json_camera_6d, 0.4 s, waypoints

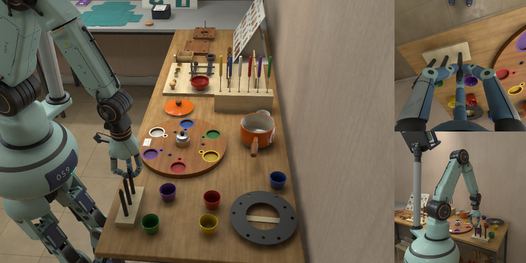R -211 129 1080, 3 79 61, 77 -41 48, 7, tips 0 -12 146, 9 6 146, -10 6 146. Base. Camera 882, -3 -79 -62
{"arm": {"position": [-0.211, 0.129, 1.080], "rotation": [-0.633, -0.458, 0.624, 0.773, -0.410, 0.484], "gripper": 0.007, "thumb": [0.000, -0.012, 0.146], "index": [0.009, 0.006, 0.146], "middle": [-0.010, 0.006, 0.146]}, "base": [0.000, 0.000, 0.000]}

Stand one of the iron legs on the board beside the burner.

{"arm": {"position": [-0.212, 0.102, 1.060], "rotation": [-0.633, -0.458, 0.624, 0.773, -0.410, 0.484], "gripper": 0.000, "thumb": [0.000, 0.002, 0.139], "index": [-0.010, -0.005, 0.134], "middle": [0.008, -0.005, 0.134]}, "base": [0.000, 0.000, 0.000]}
